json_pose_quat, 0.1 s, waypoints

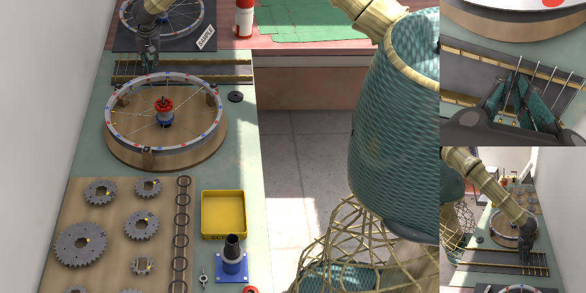R 882 -446 45, 0 -1 -100, 98 18 0, 17. Base. Camera 375 949 1130, 12 -69 -72, -98 -18 0
{"arm": {"position": [0.882, -0.446, 0.045], "rotation": [0.004, 0.639, 0.769, -0.001], "gripper": 0.017}, "base": [0.000, 0.000, 0.000]}

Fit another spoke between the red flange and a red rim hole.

{"arm": {"position": [0.882, -0.447, 0.040], "rotation": [0.002, 0.633, 0.774, 0.000]}, "base": [0.000, 0.000, -0.001]}
